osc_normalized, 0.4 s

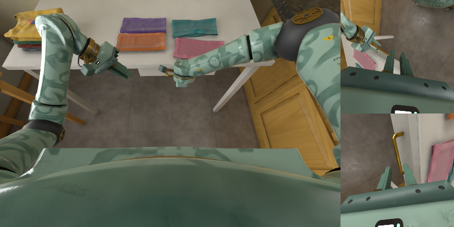R 560 -47 758, 57 1 -82, 82 2 57, 30. L 463 169 887, 0 -58 -82, -2 82 -58, 15. Base. Head 0 69. Camera 145 0 1291, 36 0 -93, 0 -100 0

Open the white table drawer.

[0.034, 0.002, -0.041, 0.000, 0.000, 0.000, 0.46, 0.000, 0.000, 0.000, 0.000, 0.000, 0.000, 0.73, 0.000, 0.000, 0.000, 0.000, 0.000]
